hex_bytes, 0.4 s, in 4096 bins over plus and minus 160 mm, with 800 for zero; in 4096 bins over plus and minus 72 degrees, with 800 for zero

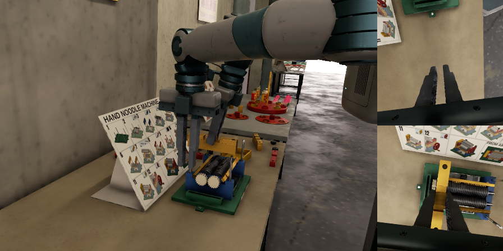R 85 284 877, -21 98 8, 37 0 93, 22. L 9 271 659, 0 100 0, 93 0 -36, 14. Base. Camera 483, 1 27 96, 100 -5 0

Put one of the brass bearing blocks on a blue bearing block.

80F9117D0800800800FF08D08BA83E856842816D71800800800
